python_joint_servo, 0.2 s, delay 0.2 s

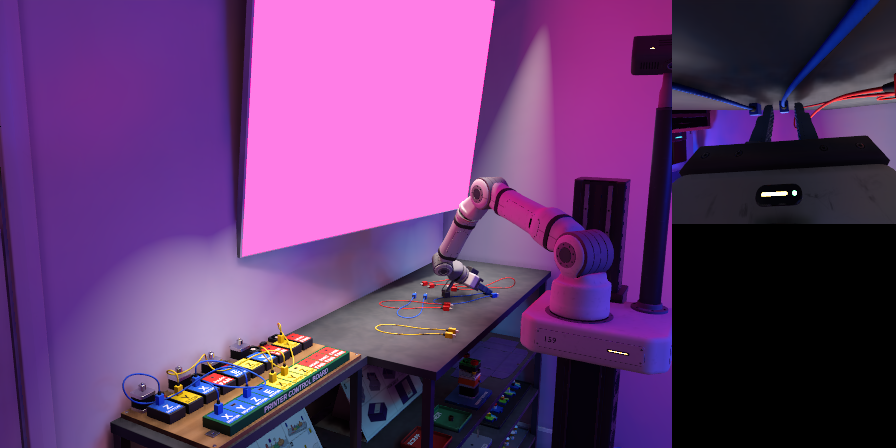R joints 124 69 76 -69 65 -39, -445 -419 18, -70 48 -53, -57 -82 1, 28. Torso joints 557. Base. Camera 1684 295 654, -83 -53 -18, -54 84 0
arm.servo_j([2.156, 1.201, 1.321, -1.210, 1.136, -0.684])
arm.gripper.move(0.028)
torso.move(0.557)
base.move(0.000, 0.000, 0.000)

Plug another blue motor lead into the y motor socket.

arm.servo_j([2.156, 1.202, 1.321, -1.211, 1.134, -0.685])
arm.gripper.move(0.000)
